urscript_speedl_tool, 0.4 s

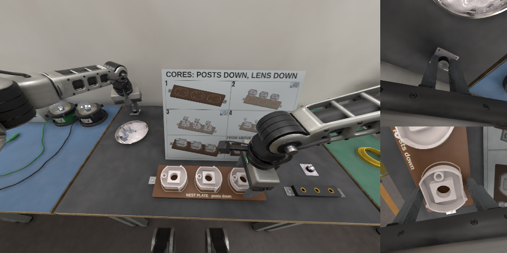R 161 379 152, 0 100 0, 3 0 100, 77. L -278 395 500, -5 98 19, -97 0 -23, 19. Base. Head 0 46. Camera 1215, 0 72 70, 100 0 0

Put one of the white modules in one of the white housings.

speedl(in_tool([0.009, 0.001, -0.120, 0.00, 0.16, -0.08]), a=5) # right
rq_move(77) # right
speedl(in_tool([0.006, -0.008, -0.120, 0.11, 0.04, -0.08]), a=5) # left
rq_move(254) # left
set_base([0.000, 0.000, 0.000])
set_head([0.00, 0.00])
